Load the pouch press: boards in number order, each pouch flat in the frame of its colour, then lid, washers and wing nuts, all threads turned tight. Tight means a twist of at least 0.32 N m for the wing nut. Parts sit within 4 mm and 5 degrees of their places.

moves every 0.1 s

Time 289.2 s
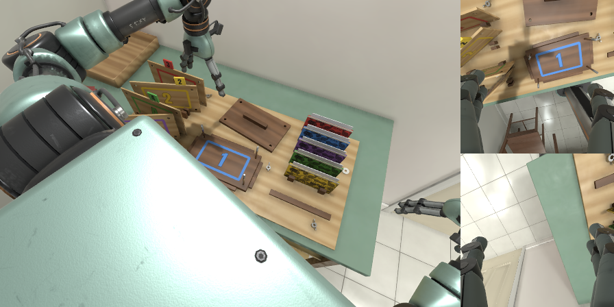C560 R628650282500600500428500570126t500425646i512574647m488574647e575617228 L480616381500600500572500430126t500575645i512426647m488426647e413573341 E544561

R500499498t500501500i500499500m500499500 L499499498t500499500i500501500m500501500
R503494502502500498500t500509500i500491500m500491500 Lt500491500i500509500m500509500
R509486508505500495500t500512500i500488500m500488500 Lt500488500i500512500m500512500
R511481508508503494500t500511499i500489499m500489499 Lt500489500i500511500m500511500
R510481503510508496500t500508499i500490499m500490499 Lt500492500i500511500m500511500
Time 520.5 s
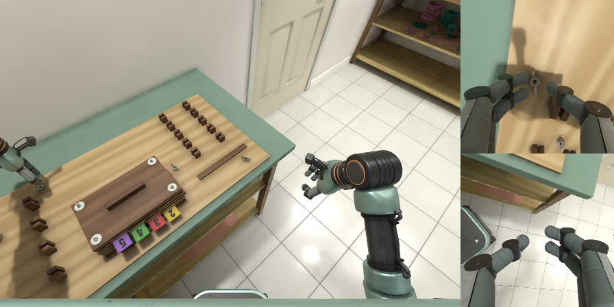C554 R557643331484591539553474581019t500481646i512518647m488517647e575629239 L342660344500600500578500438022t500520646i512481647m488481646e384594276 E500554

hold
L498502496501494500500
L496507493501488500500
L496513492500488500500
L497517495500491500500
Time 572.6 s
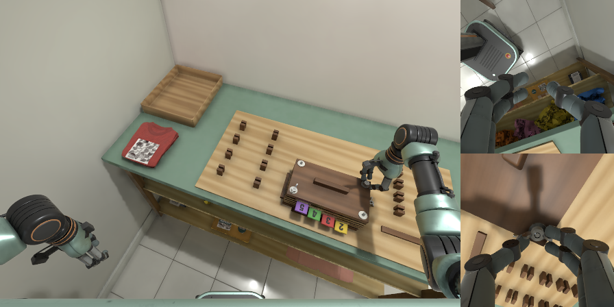C554 R621674347500600500489500599019t500481646i512518647m488517647e601611271 L409663290500600500439500579023t500521646i512481647m488480647e367582226 E500554

R499499498500519500500
R499499498500519500500t500500499i500499499
R499499498500520500500
R499499498501520500500
R499499498501520500500
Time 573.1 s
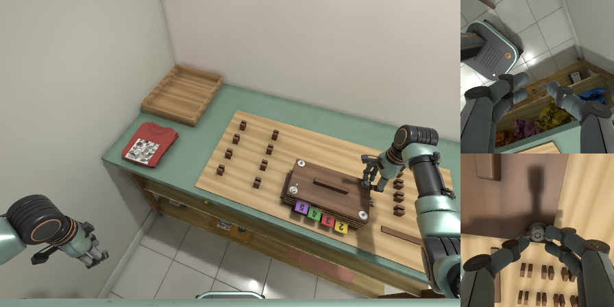C554 R621674347500600500524500597019t500481645i512518646m488517647e601611269 L409663290500600500439500579023t500521646i512481647m488480647e367582226 E500554

R499499498500520500500i500498500
R499499498500520500500t500501500m500498499
R499499498500520500500t500505498i500495498m500495498
R499499498500520500500t500509497i500492497m500492497
R499499498500520500500m500494498
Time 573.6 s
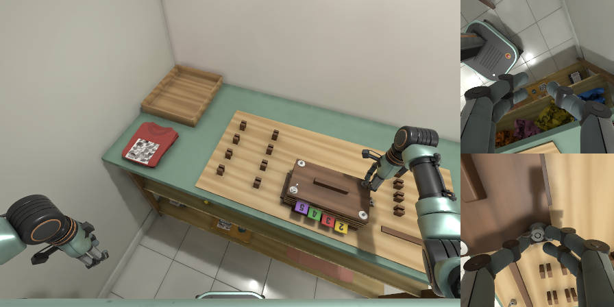C554 R621675346500600500556500583015t500483644i512518646m488513645e602611269 L409663290500600500439500579023t500521646i512481647m488480647e367582226 E500554

R499499498500520500500t500507498i500493498m500497499
R499498499500520500500t500505499i500494499m500501501
R499498499500520500500t500503499i500495499m500503501
R499499499500520500500t500502499i500496499m500503501
R500499499500519500500t500501500i500497499m500503501
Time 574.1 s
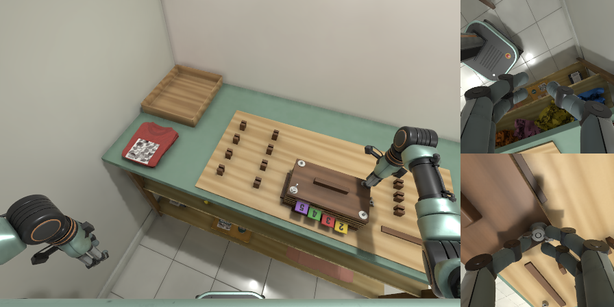C554 R621674346500600500581500559015t500483645i512518647m488512645e602611269 L409663290500600500439500579023t500521646i512481647m488480647e367582226 E500554

R499499499500520500500t500501500m500503501
R499499499500520500500t500501500i500498500m500503501
R499499498500519500500t500501500
R499499499500515500500
R500499499500510500500t500499500m500501500
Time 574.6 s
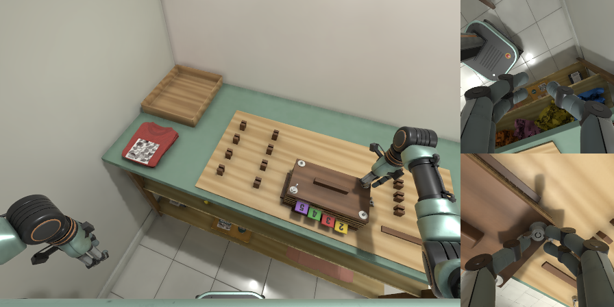C554 R620674346500600500595500531017t500483645i512518647m488515646e602612268 L409663290500600500439500579023t500521646i512481647m488480647e368582226 E500554

R500499499500508500500i500498499
R500499499500508500500
R499499499500508500500m500501500
R499499499500508500500t500501500i500499500
R499499499500512500500t500502500i500498500m500499500
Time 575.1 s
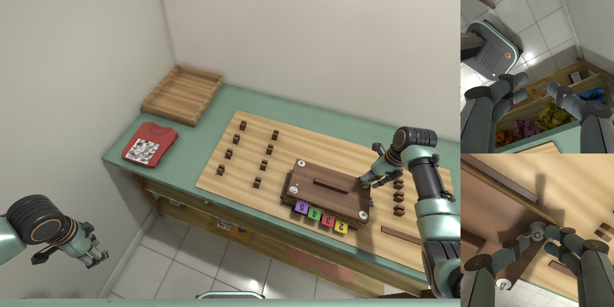C554 R620674346500600500598500518018t500482645i512518647m488517646e601612268 L409663290500600500439500579023t500521646i512481647m488480647e367582226 E500554

R499499499500516500500i500497499
R499499499500515500500
R500499499500511500500i500498499
R500499499500508500500m500501500
R500499499500507500500t500500499
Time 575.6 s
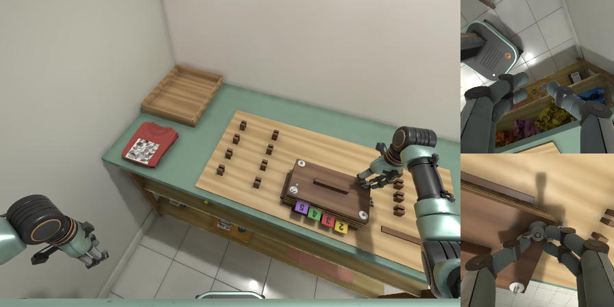C554 R620674346500600500600500498017t500482645i512518647m488515646e601612268 L409663290500600500439500579023t500521646i512481647m488480647e368582226 E500554

R500499499500508500500
R500499499500508500500i500499500
R500499499500508500500t500501500i500498500
R499499499500508500500t500504499i500496499m500497499
R499499499500508500500t500506498i500495498m500496499
